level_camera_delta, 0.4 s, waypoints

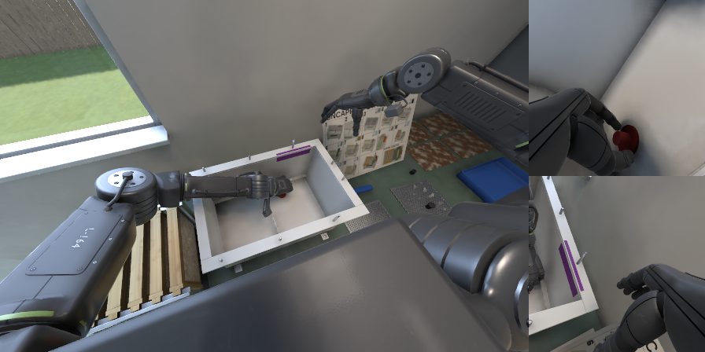R 216 351 396, 0 100 0, -81 0 58, 81, tips 13 -10 103, 18 89 104, 3 90 105, -11 90 102, -24 88 86. L 66 614 315, -5 96 27, -94 4 -33, 16, tips 11 -20 104, 13 -61 105, 6 -36 57, -9 -34 51, -18 -34 45. Base. Head -19 57. Camera 647, 0 84 54, 100 0 0

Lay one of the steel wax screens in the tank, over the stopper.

R500500500 L504397488500500500499t502500500i500502500m499499505r500500504l501501504 B500500500 E500500
